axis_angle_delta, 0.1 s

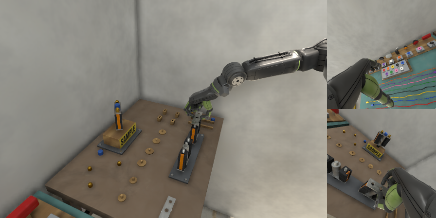R 345 -503 126, -1 3 -100, 97 -23 -2, 12, tips 17 27 108, 19 63 109, 6 45 63, -10 43 56, -22 41 51. L 512 319 382, 0 0 -100, -100 0 0, 96, tips 15 12 123, 21 -106 124, 4 -106 125, -13 -107 122, -28 -104 102. Base. Camera 401 137 547, 11 -85 -52, -99 -14 3

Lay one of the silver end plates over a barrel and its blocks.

right position: 0.0 0.0 -0.5; gripper: 0.0; thumb: -0.1 0.6 -0.4; index: 0.1 -1.1 -0.5; middle: 0.0 -0.1 0.1; ring: 0.0 -0.1 0.0; little: 0.1 -0.1 0.1
left position: 0.0 0.0 0.0
base: 0.0 0.0 0.0
